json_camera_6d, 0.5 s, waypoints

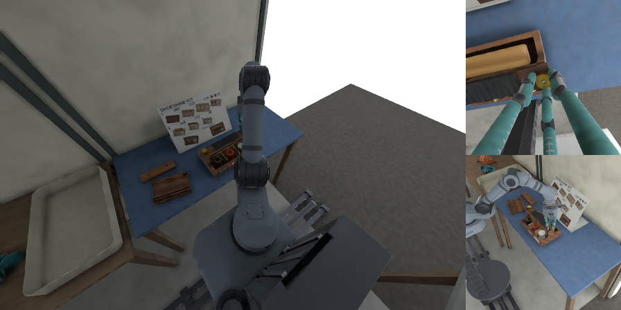R 71 -158 943, 0 61 79, 41 -72 55, 30. Base. Camera 807, 0 -61 -79
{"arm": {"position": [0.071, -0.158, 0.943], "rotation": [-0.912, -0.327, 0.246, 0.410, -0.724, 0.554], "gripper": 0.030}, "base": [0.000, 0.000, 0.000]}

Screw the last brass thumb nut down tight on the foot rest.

{"arm": {"position": [0.072, -0.158, 0.942], "rotation": [-0.328, -0.747, 0.578, 0.945, -0.257, 0.204], "gripper": 0.023}, "base": [0.000, 0.000, 0.000]}
